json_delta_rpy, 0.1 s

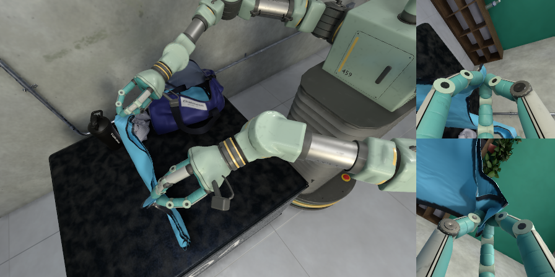R 809 -252 427, 92 36 -16, 15 5 99, 1, tips 0 -9 149, 5 6 147, -5 6 147. L 813 29 452, 94 -17 -28, 30 8 95, 0, tips 0 5 147, 11 -6 147, -6 -3 147. Camera 766 204 834, -22 -50 -83, -85 52 -9

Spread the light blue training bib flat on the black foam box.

{"right": {"position": {"x": -18.6, "y": 0.7, "z": -11.3}, "rotation": {"roll": -0.1, "pitch": 0.6, "yaw": 0.5}, "grip": 0.00}, "left": {"position": {"x": -17.6, "y": 0.1, "z": -12.5}, "rotation": {"roll": 0.5, "pitch": 2.2, "yaw": 0.4}, "grip": 0.14}}
